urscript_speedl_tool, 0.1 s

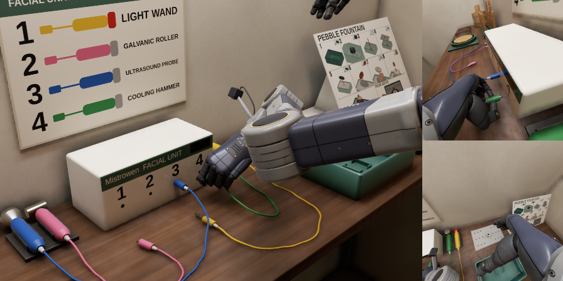R 246 186 1079, -40 91 -11, -1 12 99, 96, tips 15 -12 123, 21 106 124, 4 106 125, -13 107 122, -28 104 102. L -2 538 939, -31 90 29, 69 0 73, 3, tips 18 -33 106, 18 -58 108, 7 -45 62, -10 -42 56, -22 -42 50. Base. Camera 572, 0 42 91, 100 0 0

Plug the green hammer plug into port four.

speedl(in_tool([0.000, 0.000, 0.000, 0.00, 0.00, 0.00]), a=5) # right
rq_move(0) # right
set_thumb([0.000, 0.000, 0.000]) # right
set_index([0.000, 0.000, 0.000]) # right
set_middle([0.000, 0.000, 0.000]) # right
set_ring([0.000, 0.000, 0.000]) # right
set_little([0.000, 0.000, 0.000]) # right
speedl(in_tool([0.036, 0.008, 0.023, 0.08, 0.00, -0.16]), a=5) # left
rq_move(255) # left
set_thumb([0.000, 0.000, 0.000]) # left
set_index([0.000, 0.000, 0.000]) # left
set_middle([0.000, 0.000, 0.000]) # left
set_ring([0.000, 0.000, 0.000]) # left
set_little([0.000, 0.000, 0.000]) # left
set_base([0.000, 0.000, 0.00])
